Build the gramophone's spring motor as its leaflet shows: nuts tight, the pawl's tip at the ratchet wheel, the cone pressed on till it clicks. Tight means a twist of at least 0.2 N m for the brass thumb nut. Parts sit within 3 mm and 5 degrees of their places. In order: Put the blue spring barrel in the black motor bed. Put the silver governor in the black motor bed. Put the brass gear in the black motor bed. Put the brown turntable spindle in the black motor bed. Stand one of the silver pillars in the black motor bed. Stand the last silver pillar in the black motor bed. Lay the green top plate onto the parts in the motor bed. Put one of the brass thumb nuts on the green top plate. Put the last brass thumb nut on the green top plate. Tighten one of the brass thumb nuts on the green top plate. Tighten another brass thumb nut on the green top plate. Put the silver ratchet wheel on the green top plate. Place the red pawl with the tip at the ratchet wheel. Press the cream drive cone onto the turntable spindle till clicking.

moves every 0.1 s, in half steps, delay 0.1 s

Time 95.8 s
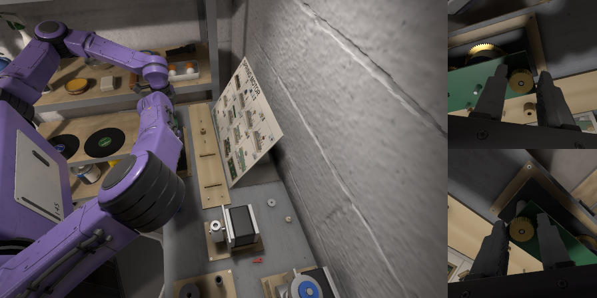C553 R451655362500600500409500542035e470570285 L441655408500600500523500597035e361585428

R500500500500498500480 L500500500500498500480
hold
hold
R500500500
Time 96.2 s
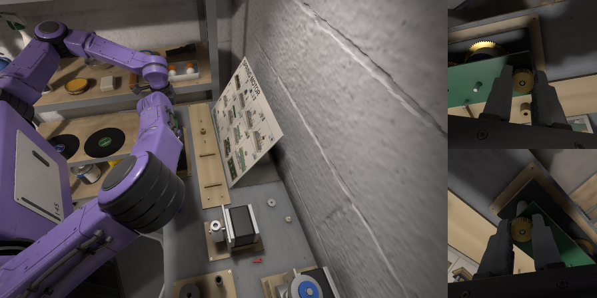C553 R451655361500600500408500539024e470570285 L441655408500600500519500598024e361585428

R500500500500504500500 L500500503500504500500
R500500500500518500500 L500500503500518500500
R500502500500534500500 L500502503500536500500
R500502500500556500500 L500502503500556500500
R500502500500574500500 L500502503500576500500
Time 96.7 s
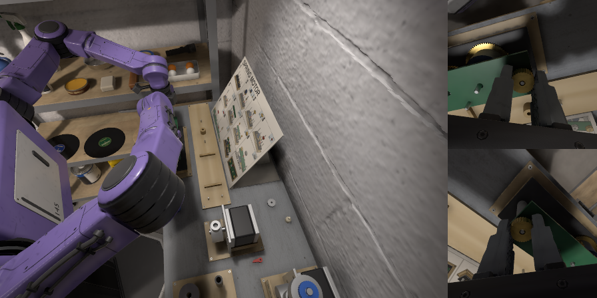C553 R451655361500600500412500547024e470570285 L441655408500600500527500596024e361585428

R500502500500600500500 L500502503500600500500
R500502500499620502500e496494502 L500502503500622500500
R500502500499632502500 L500502503500634500500
R500502500499638502500 L500502503500640500500
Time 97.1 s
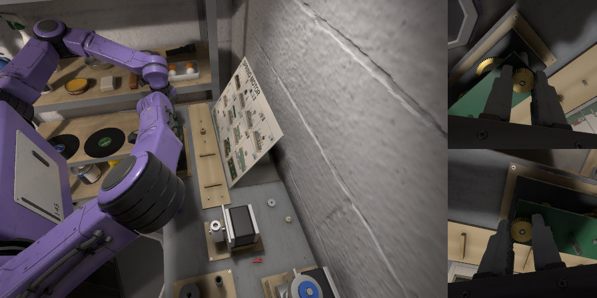C553 R451655361500600500448500585024e470570285 L441655408500600500573500569024e361583428

R500500500500640500500 L500502503500640500500
R500500500500640500500 L500502503500642500500
R500500500499640502500 L500500503501642498500
R500500500499640502500 L500500503501642498500
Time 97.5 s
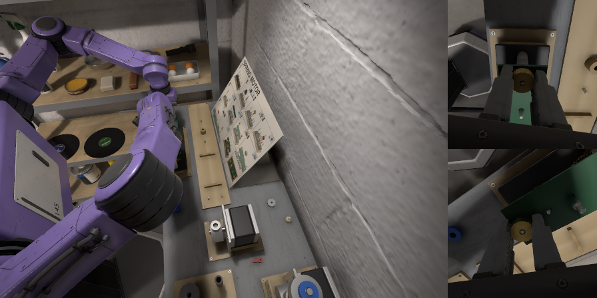C553 R451655361500600500527500596024e469569285 L441655408500600499600500494024e362581427

R500500500499640502500e493490505 L500500503501642498500
R500500500497640500500 L500500503501642498500e501494498
R500500500497640500500 L500500503501642498500
R500500500498640499500 L499500502501642498500
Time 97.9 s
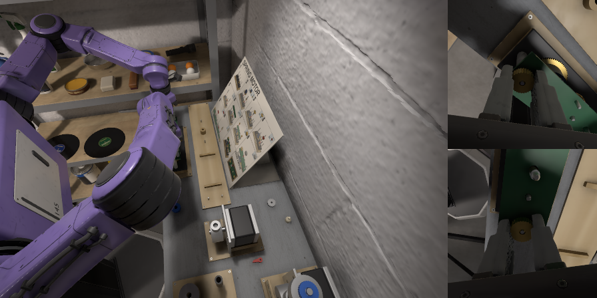C553 R451655361500600500589500545024e468568286 L441655408500600500563500422024e362580427

R500500500500640500500 L499500502500642500500
R500500500500640500500 L499500502500642500500
R500500500500640500500 L499500502500640500500
R500500500500640500500 L500500503500642500500
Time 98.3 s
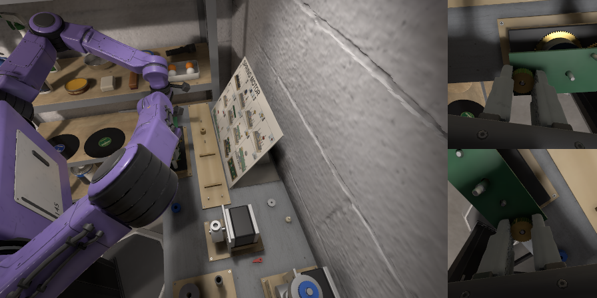C553 R451655361500600500593500464024e468567286 L441655408500600500485500401024e362578426

R500500500500640500500e492488504 L500500503500642500500
R500500500500640500500 L500500503500642500500
R500500500499638502500 L500500503500642500500
R500500500499640502500 L500500503500642500500
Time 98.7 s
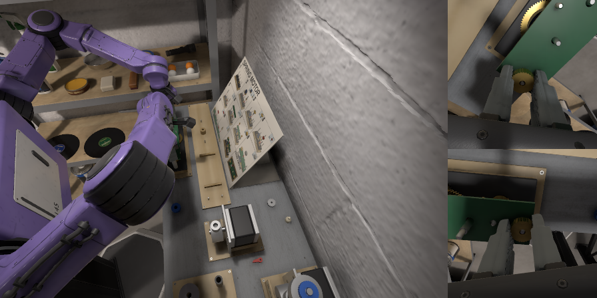C553 R451655361500600500536500407024e467565287 L441655408500600500417500445024e363576426

R500500500499640502500e489488504 L500500503500642500500
R500500500499640502500 L500500503501640498500
R500500500497640500500 L500500503501642498500
R500500500497636500500 L500500503501638498500
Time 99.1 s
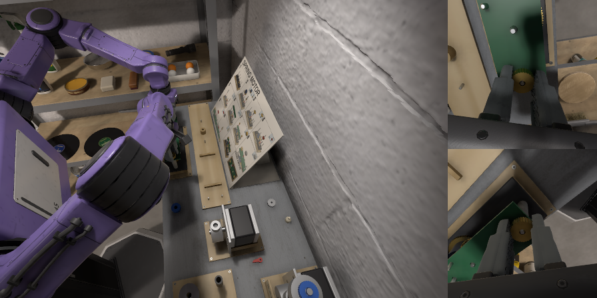C553 R451655361500600501456500410024e465564287 L441656408500600500403500524024e363575425

R500500500497620500500 L500500503500622500500
R500500500500596500500 L499500502500598500500
R500500500500560500500 L499500502500560500500
L500500503500530500500
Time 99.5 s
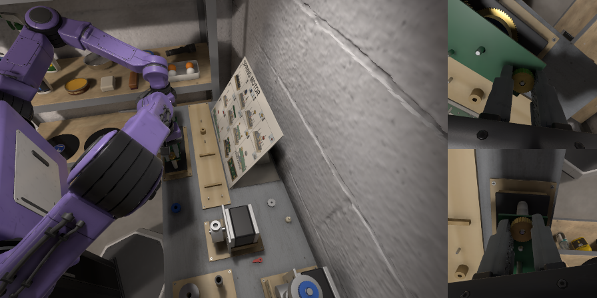C553 R451655361500600500407500462024e463562288 L441656408500600499444500583024e363574425

hold
hold
hold
hold
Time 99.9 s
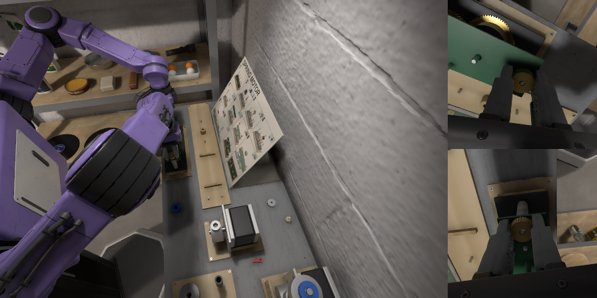C553 R451655361500600500403500474024e463562288 L441656408500600499455500589024e363574425

hold
hold
hold
R500502500
hold
hold
L500500500
hold
hold
hold
R500502500500500500511 L500500500500500500511
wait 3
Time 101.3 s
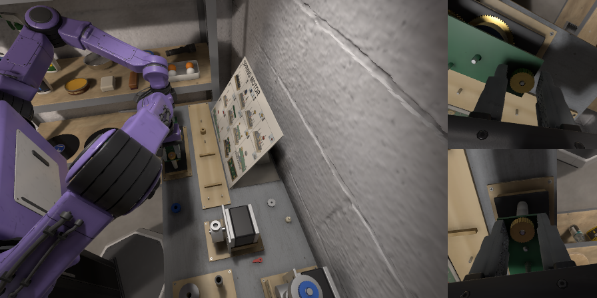C553 R451656361500600500403500474035e463562288 L441656408500600499455500589035e363574425

R500498500500496500500 L500500500500498500500
R500498500500476500500 L500500500501478498500
R500500500500450500500 L500500500501450498500
R500500500500416500500 L500498500500416500500
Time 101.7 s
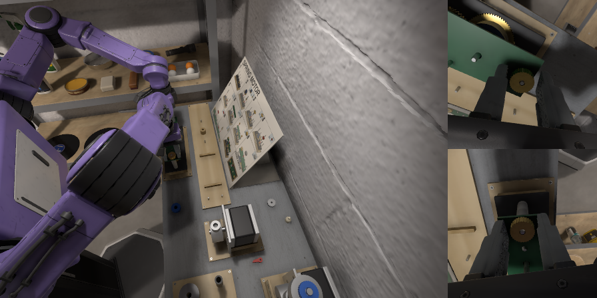C553 R451656361500600500406500467035e463562288 L441656408500600500449500586035e363574425

R500500500500390500500 L500498500500390500500
R500500500500374500500 L500498500500374500500
R500500500500370500500 L500500500500368500500
R500500500500368500500 L500500500500368500500
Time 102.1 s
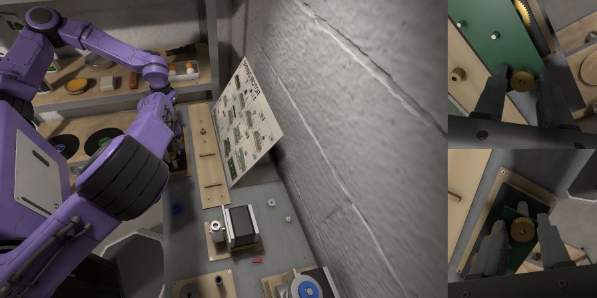C553 R451656361500600500444500417035e465564287 L441655408500600500407500538035e363574425

R500500500501368498500e505506497 L500500500500368500500
R500500500501366498500 L500500500500366500500
R498500499500366500500 L500500500500366500500
R498500499500366500500 L500500500500366500500
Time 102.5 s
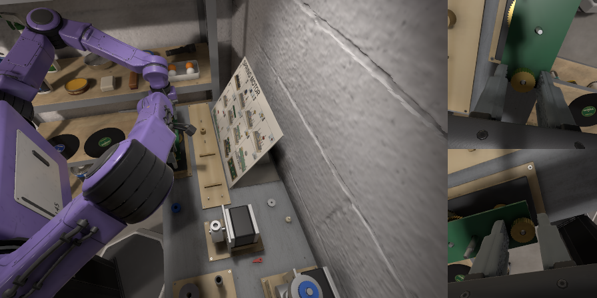C553 R451656361500600500520500402035e466566287 L441656408500600500408500461035e363575425

R500500500500368500500 L500500500500368500500
R500500500502368501500 L500500500500368500500
R500500500500368500500e504504498 L500500500500368500500
R500500500500366500500 L498500499500366500500
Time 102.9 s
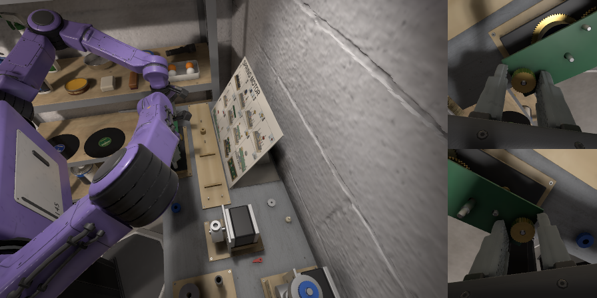C553 R451656361500600500583500445035e468567286 L441656408500600500463500407035e363576426

R500498500500366500500 L498500499500366500500
R500500500500366500500 L498500499500366500500
R500500500502368501500 L500500500500368500500
R501500498502368501500 L501500498500368500500e496516505
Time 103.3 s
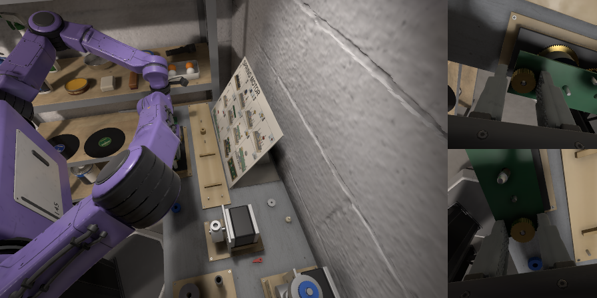C553 R451656362500600500598500521035e469568286 L441656408500600500540500409035e362578426

R501500498500368500500e501500498 L501500498500368500500
R500500500500366500500 L500500500500366500500
R499500502500366500500 L500500500500366500500
R500500500500366500500 L500500500500366500500
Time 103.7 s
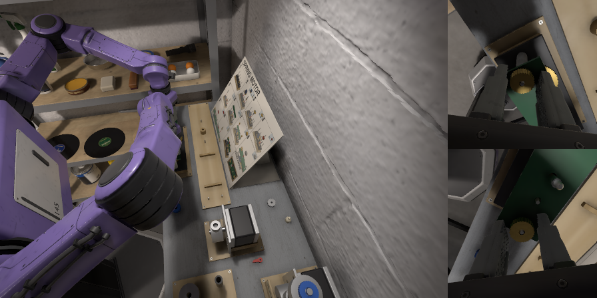C553 R451656361500600500554500584035e469569286 L441656408500600500593500464035e362580427

R500498500500366500500 L500498500500368500500
R501498498500368500500 L500500500500368500500
R498500499500368500500 L500500500500366500500
R500500500500368500500 L500500500500366500500
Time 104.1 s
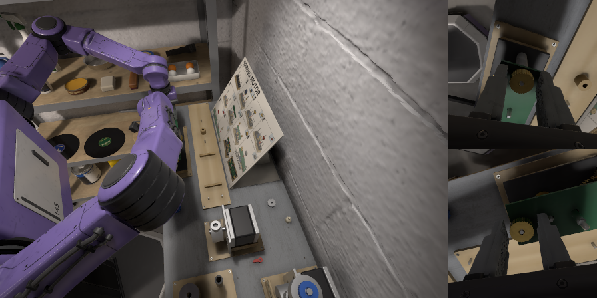C553 R451656361500600500478500598035e470570286 L441656408500600500591500541035e361581427

R500500500500368500500e498498499 L500500500499368502500
R500500500500382500500 L498500499499384502500
R500500500500402500500 L500500500500404500500
R500500500500436500500 L500500500500436500500
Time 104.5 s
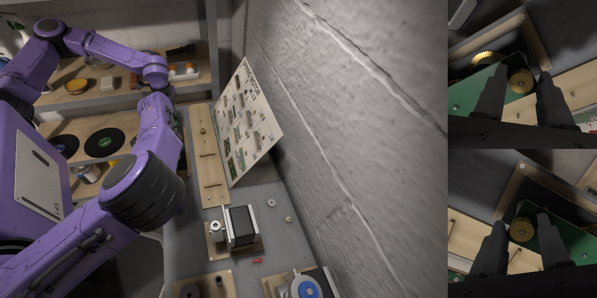C553 R451656362500600500418500557035e470570285 L441656408500600500539500592035e361583428

hold
hold
R500500500500498500480 L498500499500498500480
hold
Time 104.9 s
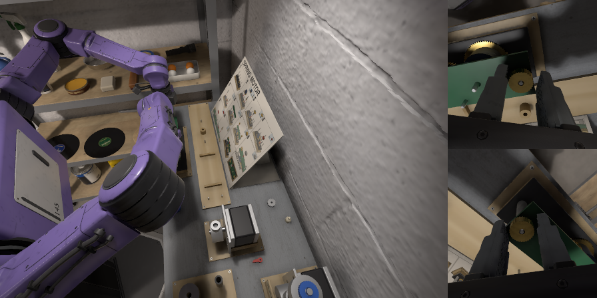C553 R451656362500600500408500539031e470570285 L441656408500600500519500598035e361584428

R498500499 L500498500
hold
R498500499500502500500 L502498501500502500500
R498500499500514500500 L502500501500514500500
R498502499500530500500 L502500501500530500500
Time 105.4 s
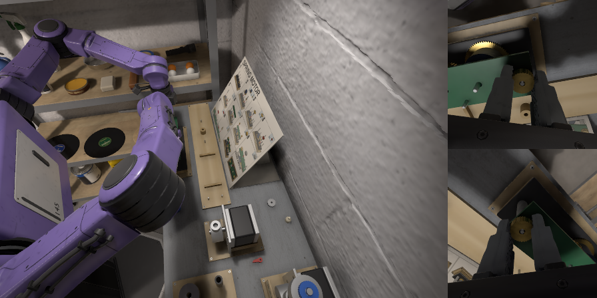C553 R451656362500600500408500539024e470570285 L441656408500600500520500598024e361584428

R498502499500552500500 L502500501500552500500
R498502499500570500500 L502500501500572500500
R498502499500596500500 L502500501500596500500
R498502499499618502500 L502500501500618500500
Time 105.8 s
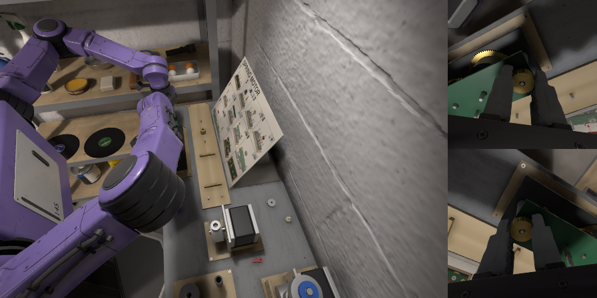C553 R451656362500600500425500566024e470570285 L441656408500600500549500587024e361583428

R498502499499632502500e496494502 L502500501500632500500
R498502499499638502500 L502500501500640500500
R497500500500640500500 L502500501500642500500
R497500500500640500500 L500500500500642500500
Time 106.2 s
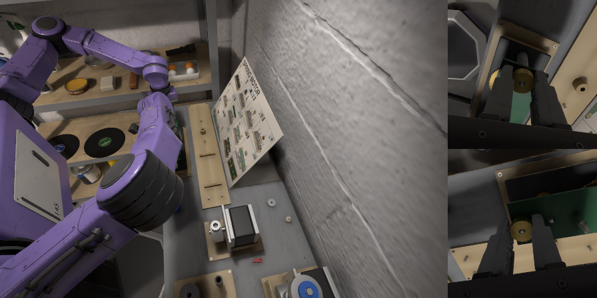C553 R451656361500600500492500600024e469570286 L441656408500600500596500528024e362581427

R497500500500640500500 L500500500500640500500
R497500500500640500500 L500500500500640500500
R499500502500640500500e496494502 L500500500500640500500
R499500502500640500500 L500500500500640500500
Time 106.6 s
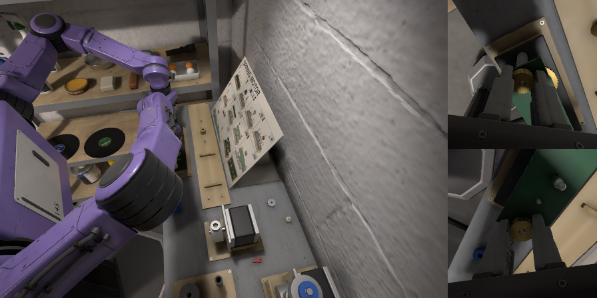C553 R451656361500600500568500573024e469569286 L441656408500600500585500448024e362579427

R499500502500640500500 L500500500500640500500
R499500502500640500500 L500500500500640500500
R499500502500642500500e495492503 L499500502500640500500
R499500502500642500500 L499500502500640500500e501496498
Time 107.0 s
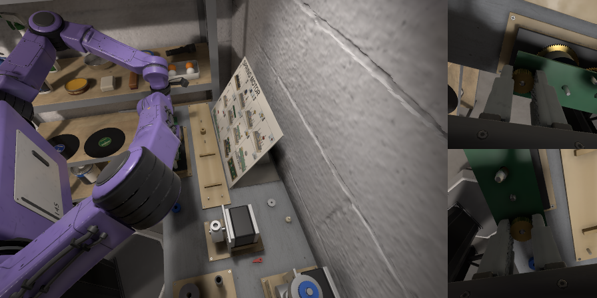C553 R451656361500600500600500499024e469568286 L441656408500600500519500402024e363578426

R500500503500640500500 L499500502500640500500
R500500503500640500500 L499500502500640500500
R502500501500640500500 L499500502500640500500
R502500501500640500500e493490502 L500500503500640500500
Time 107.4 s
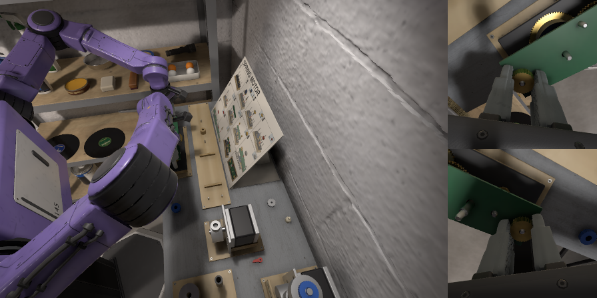C553 R451656361500600500566500425024e468567286 L441656408500600500440500420024e363577426

R502500501500640500500 L500500503500640500500
R502500501500640500500 L500498503500640500500
R502500501500640500500 L500498503500640500500
R502500501500640500500e490486502 L500498503500640500500
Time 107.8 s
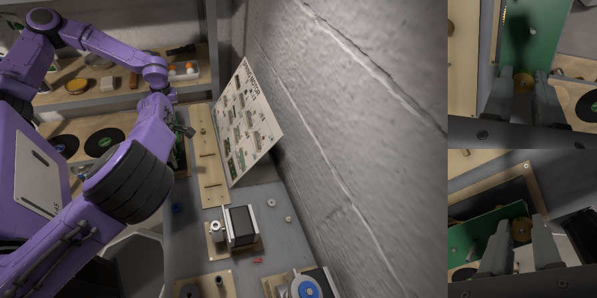C553 R451656361500600500490500401024e467566287 L441656408500600500400500490024e363575425

R500500500500640500500 L500498503500638500500
R500500500500638500500 L500498503500636500500
R501500498500622500500 L500498503500622500500
R501500498500602500500 L500498503500602500500
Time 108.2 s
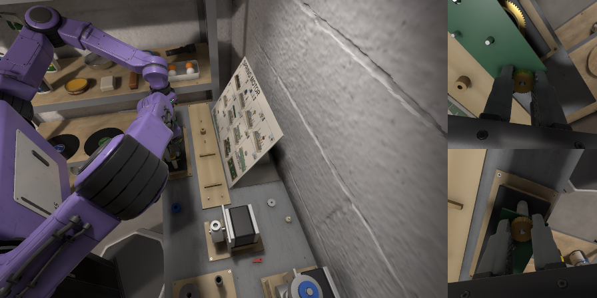C553 R451656362500600500420500440024e465564287 L441656408500600500425500566024e363574425

R501500498500566500500 L500498503500568500500
R500500500499534502500
hold
hold
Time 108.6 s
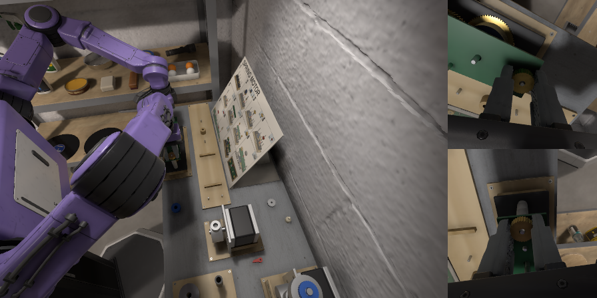C553 R451656362500600501404500473024e464563288 L441656408500600500455500589024e364573425

hold
L500500500500500500500
hold
hold
R500500500500500500500
R500500500500500500511 L500500500500500500511
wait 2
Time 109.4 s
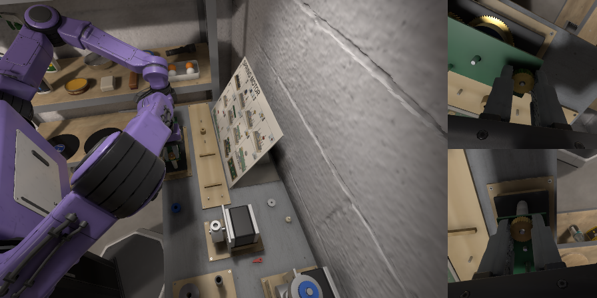C553 R451656362500600500403500474028e464563288 L441656408500600500455500590027e364573425

hold
L500500500500498500500
R500500497500482500500 L500498500500480500500
R500500497500454500500 L500498500500454500500
R500500500500422500500 L500498500500420500500
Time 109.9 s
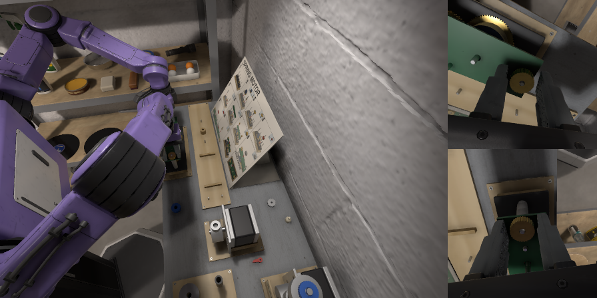C553 R451656362500600500404500472035e464563288 L441656408500600500453500588035e364573425

R500500500500394500500 L500500500500394500500
R500500500500378500500 L500500500500378500500
R500498500501370498500 L500500500500370500500
R500498500501368498500 L500500500500368500500
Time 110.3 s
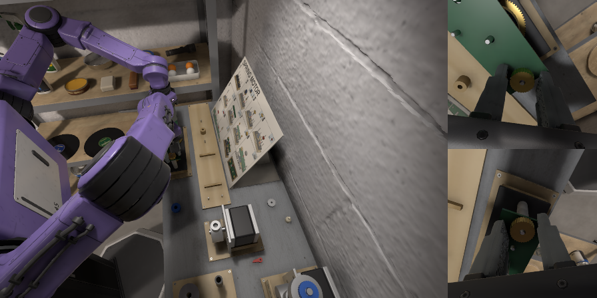C553 R451656361500600500433500426035e466565287 L441656408500600500414500550035e363574425

R500500500500366500500e504506498 L500500500500366500500
R498500499500366500500 L500498500500366500500
R500500500500366500500 L500498500500366500500
R500500500500368500500 L500500500500368500500
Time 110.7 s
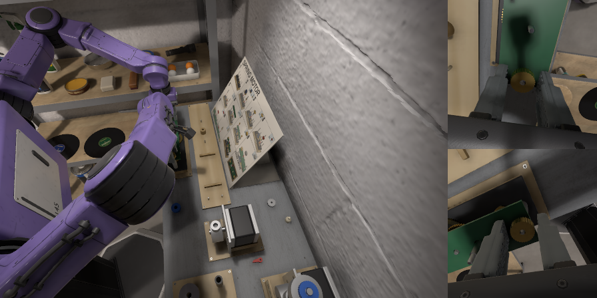C553 R451656361500600500506500400035e467566287 L441656408500600500403500474035e363575425

R500500500500368500500 L500500500500368500500
R500500500500368500500 L500500500500368500500
R500500500502366501500 L500500500500366500500
R500500500502366501500e503502497 L500500500500366500500
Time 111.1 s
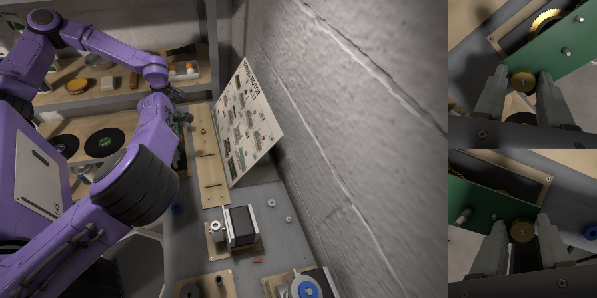C553 R451656361500600499575500434035e468568286 L441656408500600500450500413035e363576426

R500500500503366500500 L498500499500366500500
R500500500501368498500 L498500499500368500500
R500498500501368498500 L500500500500368500500
R500500500500368500500 L500500500500368500500
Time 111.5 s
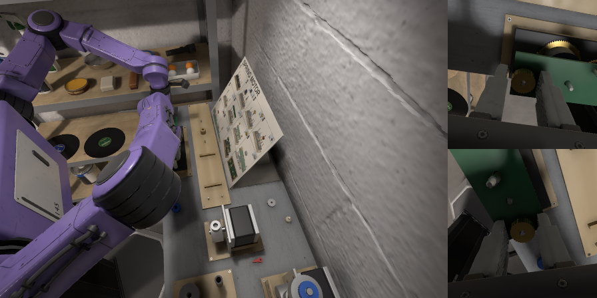C553 R451656362500600500600500507035e469568286 L441656408500600500527500404035e362577426

R501500498500366500500 L500500500500366500500
R501500498500366500500 L500500500500366500500
R498500499500366500500 L501500498500366500500
R498500499500368500500e500500500 L501500498500368500500
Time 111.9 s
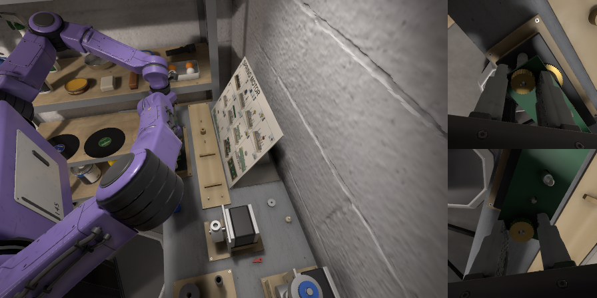C553 R451656361500600500565500576035e469570285 L441656408500600500588500452035e362578426

R500500500500368500500 L500500500500368500500
R500500500500366500500 L500498500500366500500e499516504
R500500500500366500500 L500498500499366502500
R500500500500366500500 L498500499499366502500
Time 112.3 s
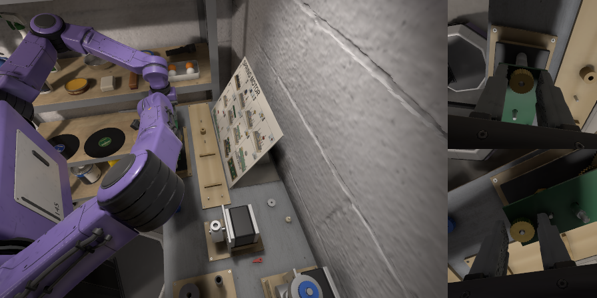C553 R451656361500600500492500600035e470570285 L441656408501600500596499528035e362580427

R500500500500368500500 L500500500500368500500
R500500500500380500500 L500500500500380500500
R500500500500398500500 L500500500500398500500
R498500499500430500500 L498500499500430500500
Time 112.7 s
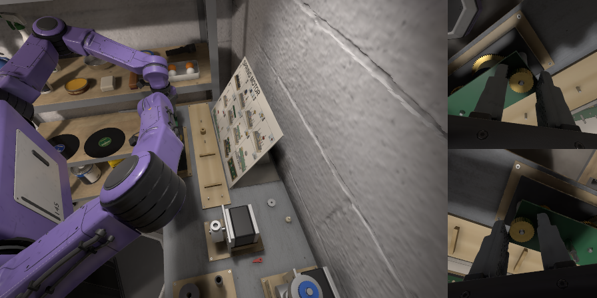C553 R451656362500600500424500565035e470571285 L441656408500600500549500587035e362582427

R500500500500462500500 L500500500500462500500
hold
R500498500500496500465 L500500500500496500465
R498498499500500500500
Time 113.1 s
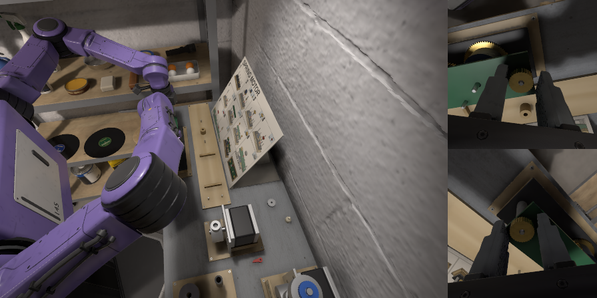C553 R451656362500600500408500539035e470571285 L441656408500600500519500598035e361583428

hold
hold
L502500501500502500500
R500500500500512500500 L502500501500512500500
R500500500500528500500 L502500501500528500500
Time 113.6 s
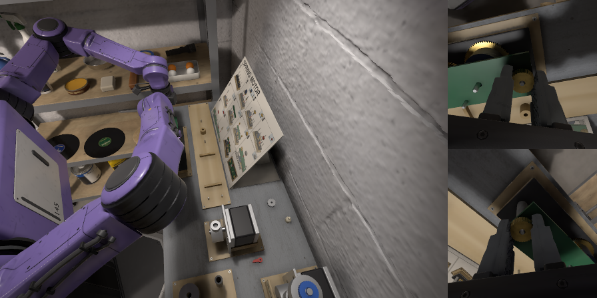C553 R451656361500600500408500539024e470571285 L441656408500600500519500598024e361583428

R500500500500550500500 L502500501500550500500
R500500500500570500500e496494502 L502500501500570500500
R500500500500594500500 L502500501500596500500
R500500500500616500500 L502500501500618500500
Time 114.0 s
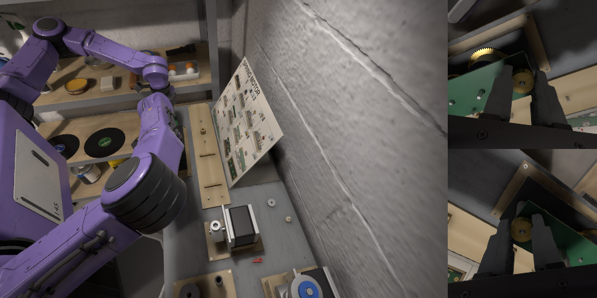C553 R451656361500600500420500560024e470571285 L441656408500600500542500591024e362582427

R500500500500630500500 L502500501500634500500
R500500500499638502500 L502500501500640500500
R500500500499640502500e496494502 L500500500500640500500
R500500500499640502500 L500500500500640500500
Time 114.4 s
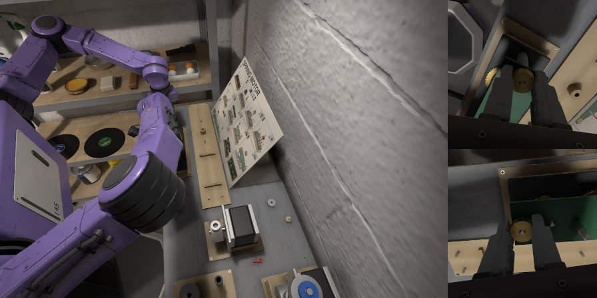C553 R451656361500600500480500598024e470570285 L441656408500600500592500539024e362580427

R500500500500628500500 L500500500500630500500
R499500502500614500500 L500500500500614500500
R499500502500596500500 L500500500500596500500
R499500502500582500500 L500500500500582500500
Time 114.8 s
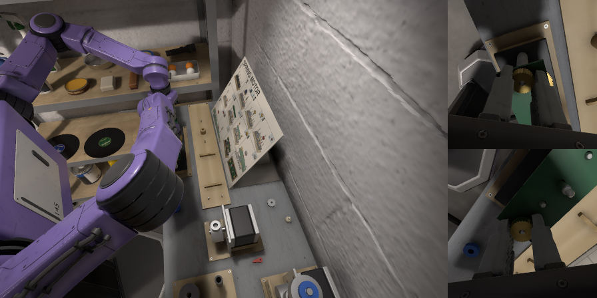C553 R451656361500600500554500584024e469570285 L441656408500600500593500464024e362579427

R500500500500572500500 L500500500500572500500
R500500500500564500500 L500500500500566500500
R500500500500558500500 L500500500500558500500
R500500500500554500500 L499500502500554500500
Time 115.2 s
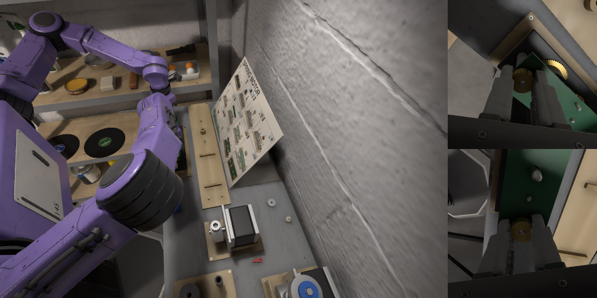C553 R451656361500600500586500552024e469569285 L441656408500600500568500427024e363578426

R500500500500548500500 L499500502500548500500
R500500500500542500500 L499500502500542500500
R500500500500530500500 L499500502500528500500
L499500502500516500500
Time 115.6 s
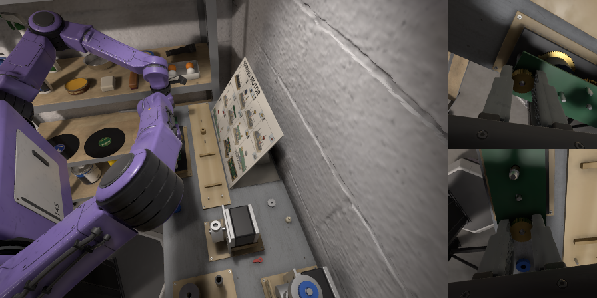C553 R451656361500600500597500525024e469569286 L441656408500600500544500410024e363577426

hold
hold
hold
L499500502500518500500
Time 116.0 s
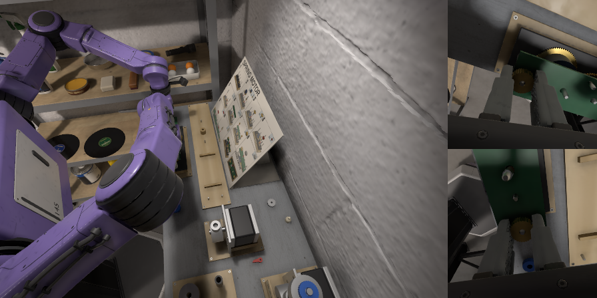C553 R451656361500600500598500519024e469569285 L441656408500600500537500407024e363577426

L499500502500538500500
L499500502500552500500
R500500500500500500500 L500500500500498500500
hold
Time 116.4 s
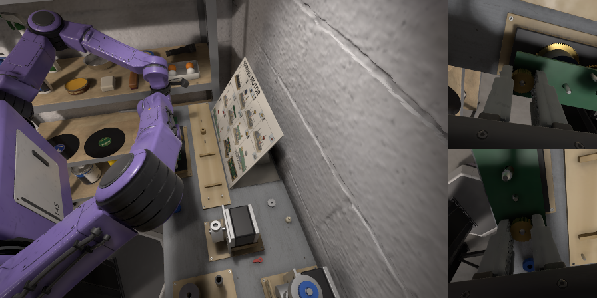C553 R451656361500600500598500519024e469569285 L441656408500600500521500402024e363577426

hold
hold
hold
L500500500500528500500
